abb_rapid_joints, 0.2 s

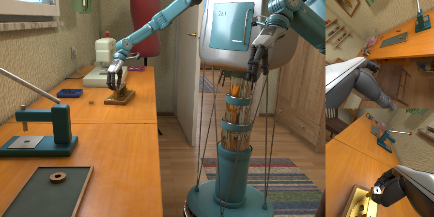R joints -2 62 -19 84 82 -32 -31, 393 -461 86, -1 -1 -100, 93 36 -1, 18, tips 15 30 124, 24 63 126, 7 63 125. L joints 7 39 -4 132 24 -94 36, 406 319 269, 0 0 -100, -98 -19 0, 96, tips 15 12 123, 21 -106 124, 4 -106 125. Torso joints 422. Base. Camera 1171 758 413, -64 -71 -29, -75 66 2
T_ROB_R: MoveAbsJ [-1.5,61.7,-19.1,83.6,81.7,-32.1,-31.3], vmax, fine, tool0;
T_ROB_R: g_MoveTo 18.3;
T_ROB_R: Set_thumb [15.3,29.8,123.9];
T_ROB_R: Set_index [24.0,63.1,125.9];
T_ROB_R: Set_middle [6.7,63.0,125.0];
T_ROB_L: MoveAbsJ [7.2,39.2,-3.8,132.1,23.9,-94.0,36.4], vmax, fine, tool0;
T_ROB_L: g_MoveTo 96.0;
T_ROB_L: Set_thumb [15.2,12.0,123.1];
T_ROB_L: Set_index [21.2,-105.6,124.2];
T_ROB_L: Set_middle [4.1,-106.2,125.3];
Set_torso [421.7];
Set_base [0.0,0.0,0.0];

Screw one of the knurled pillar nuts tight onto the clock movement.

T_ROB_R: MoveAbsJ [-7.4,59.0,-13.5,90.5,53.7,-31.3,4.7], vmax, fine, tool0;
T_ROB_R: g_MoveTo 3.2;
T_ROB_R: Set_thumb [16.8,40.3,120.9];
T_ROB_R: Set_index [22.7,55.2,123.5];
T_ROB_R: Set_middle [6.4,57.8,123.2];
T_ROB_L: MoveAbsJ [7.3,39.2,-3.8,132.3,23.9,-94.2,36.4], vmax, fine, tool0;
Set_torso [420.7];
Set_base [0.0,-0.1,0.0];
